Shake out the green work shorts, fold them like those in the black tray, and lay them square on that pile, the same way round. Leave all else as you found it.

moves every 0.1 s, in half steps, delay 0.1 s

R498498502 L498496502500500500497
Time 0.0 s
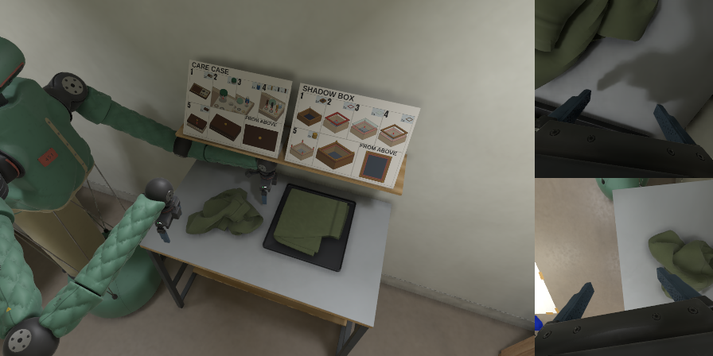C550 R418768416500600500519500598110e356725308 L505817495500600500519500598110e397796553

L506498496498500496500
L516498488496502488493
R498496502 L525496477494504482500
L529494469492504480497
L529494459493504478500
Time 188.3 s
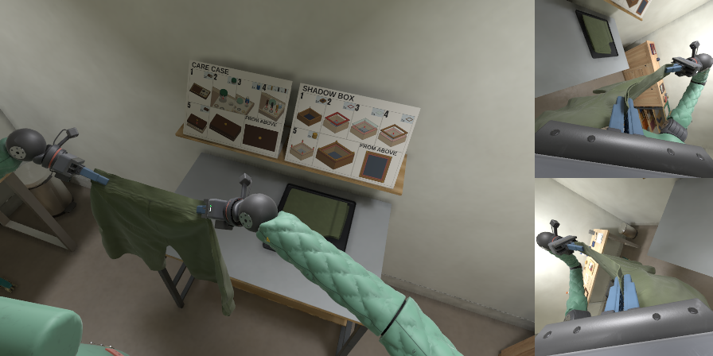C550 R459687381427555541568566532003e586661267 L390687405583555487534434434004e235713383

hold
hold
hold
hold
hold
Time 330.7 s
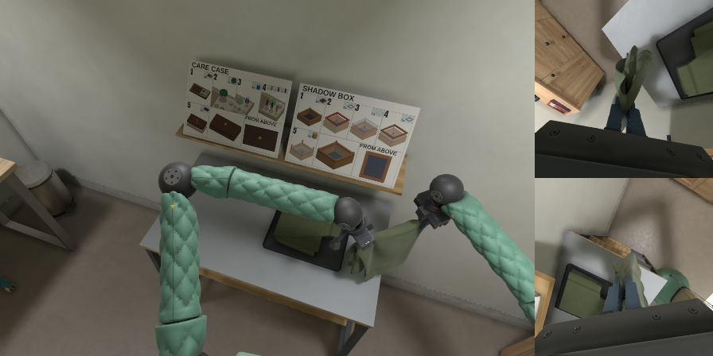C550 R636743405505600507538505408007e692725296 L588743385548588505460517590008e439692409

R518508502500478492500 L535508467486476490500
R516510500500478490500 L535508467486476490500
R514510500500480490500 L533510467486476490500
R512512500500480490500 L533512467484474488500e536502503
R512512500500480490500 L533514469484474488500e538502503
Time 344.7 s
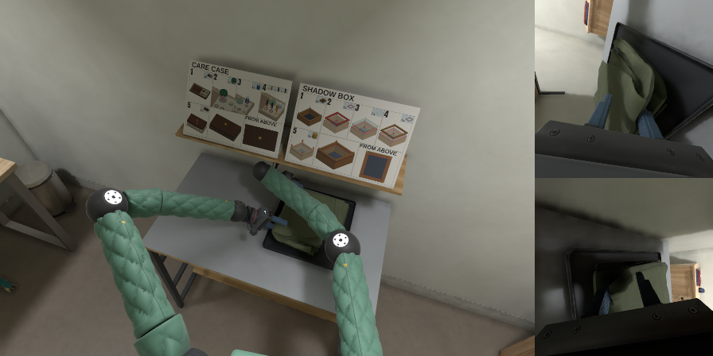C550 R540808493576565505565425491042e568750385 L522807444590544496456590504042e382709396

R476486493 L474490497e484518496
R472486493 L470488499e478518491
R472486493 L468490499e474522489
R470484493 L468490499e476520489
R468484493 L468490499e476520489
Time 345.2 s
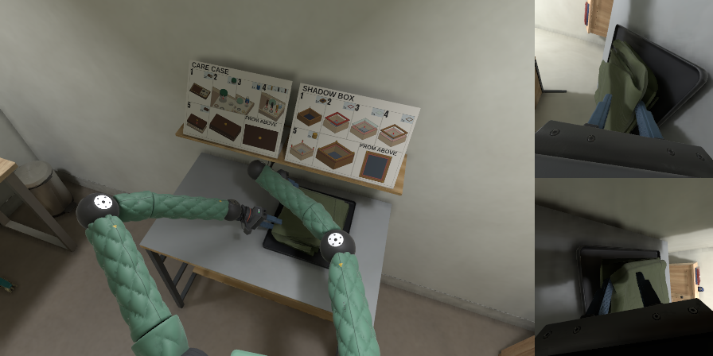C550 R533805493576565505565424491042e562749385 L515805444590544496456590504042e374711391

R472486493 L470490499e476520489
R476488493 L472490499
R486492494
L496494498
hold
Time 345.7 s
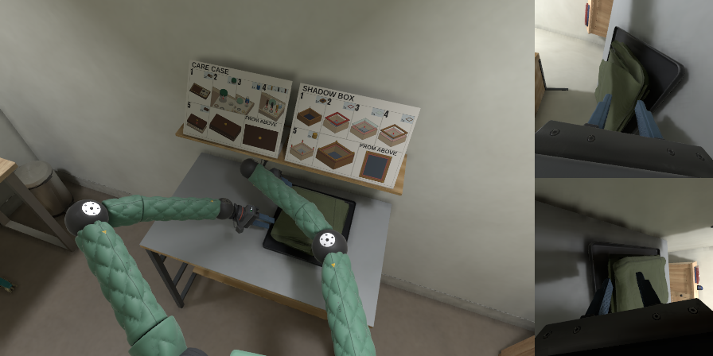C550 R528802492576565505565424491042e557748384 L509804444590544496456590504042e369712388

hold
R500496494502500500500 L492496498506502498500
R500496492504498500500 L484494500510504498500
R500496488508496500500 L472490501516508498500
R500494484512496500503 L466486501522510499503
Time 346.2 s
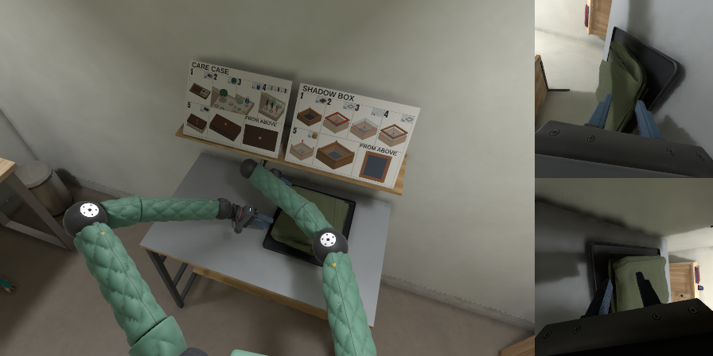C550 R528803492576564508565425489042e560747385 L506803445590543496457590511042e366714385

R499492476516496502500 L458484503526512499500e464530479
R499492470518496504500 L452482503528514499500e459542475
R499490464520496508500 L448482505532514497500e455552471
R499490458522496511500 L446482505532514497500e455556469
R501486450522496515500 L448480503530514497500e455556467
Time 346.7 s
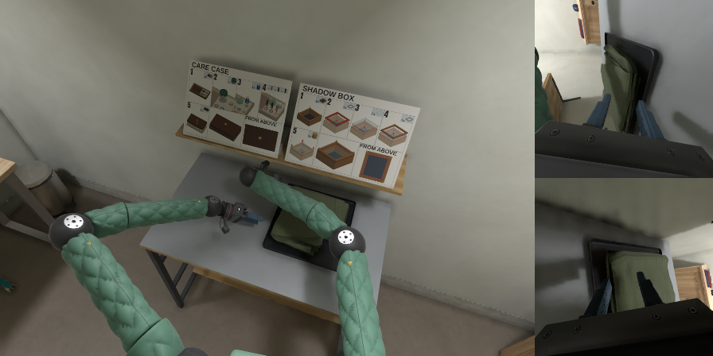C550 R527801484572565522569430480045e577743384 L494800446591542497462584538045e354723376

R503482442524496519503e576486492 L450480503530514499503e461556469
R509478438526498521500e582482488 L454482503528514499500e469552473
R512474434526498519500 L460482503524512499504e474550479
R514474434526498519500 L466484501520510498500e480544484
R516470432524498521500 L466486501520510498500e482540484
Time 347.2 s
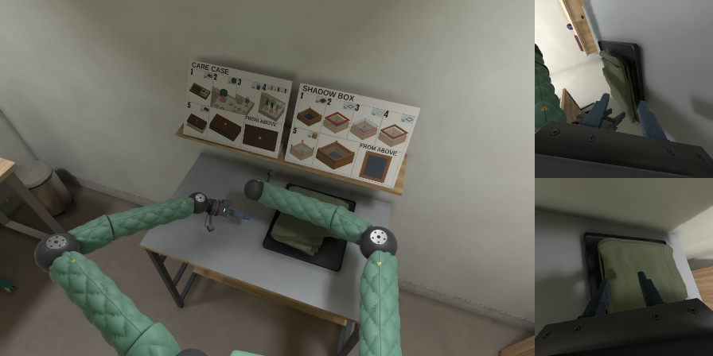C550 R528797471562569538579446470048e601737380 L483796447591542496468574559050e344735367

R520468434524498521500 L468484501520510498500e486534486
R522464436522498519503 L470484501518508498500e488530488
R523462439522498519500 L470484501518508498500
R525458443520498518500 L468486501516508498500
R527456447518496518500 L470484501516508498500
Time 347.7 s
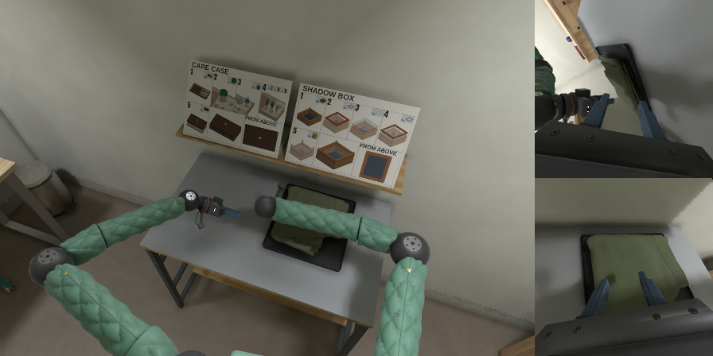C550 R533789455549569554587468463051e623735372 L474793448591541496475564573050e339741361

R527452449514496516500 L472486501516508498500
R531450451512496516500 L474486501514506498500
R531448453512496518500 L476486501514506498500
R533446457510496518500 L476486499512506498500
R533444461508494518500 L478488499510506498500
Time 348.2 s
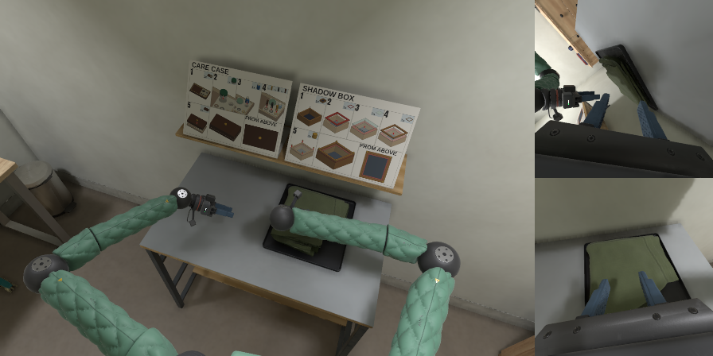C550 R541775442534569564592488464051e641733362 L467790449592540496481553582050e336744356

R531448465506494516500 L482488500508504500500
R527454471506496512500 L486490500508504500500
R521464478504498508500 L490492500506502500500
R514474484502498506500 L492494498
R508484492 L496494498502500500500
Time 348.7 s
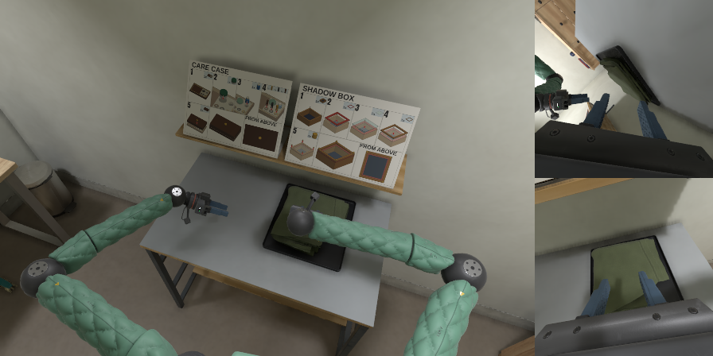C550 R547766435525569568594498467051e651732354 L463789450592540495483549586050e335744354

hold
hold
hold
hold
hold
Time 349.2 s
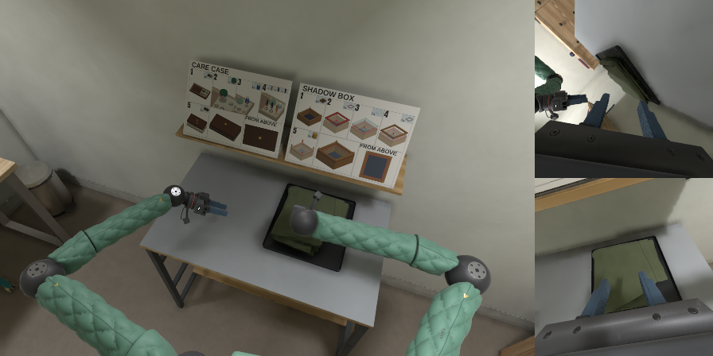C550 R547765435524569568594499467051e652732354 L463789450592540496483548586050e335744354

hold
hold
hold
hold
hold
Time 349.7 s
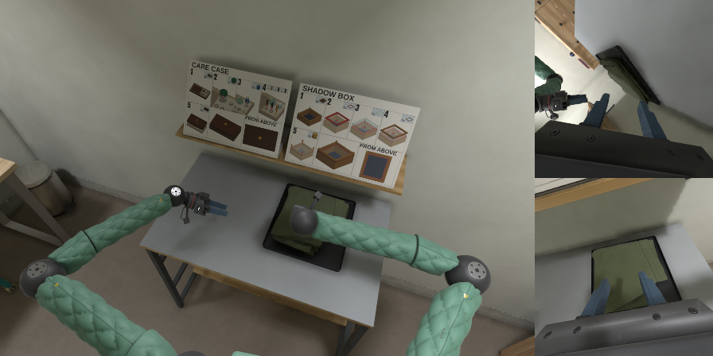C550 R547765435525569568594499467051e652732354 L463789450592540496483548586050e335744354

done
